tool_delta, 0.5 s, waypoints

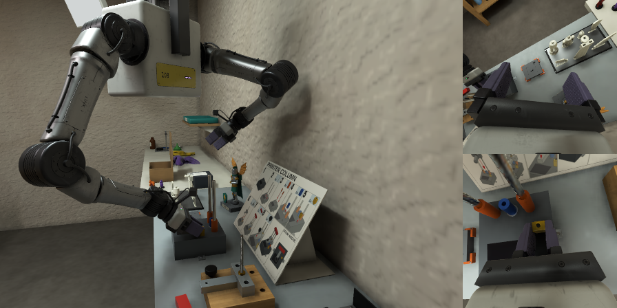R -115 416 893, 75 62 20, 26 0 -97, 21. L -80 183 1271, -76 64 -5, 25 37 89, 94. Camera 505, 0 18 98, 100 0 0

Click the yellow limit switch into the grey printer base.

R497500503500497500481 L501501499
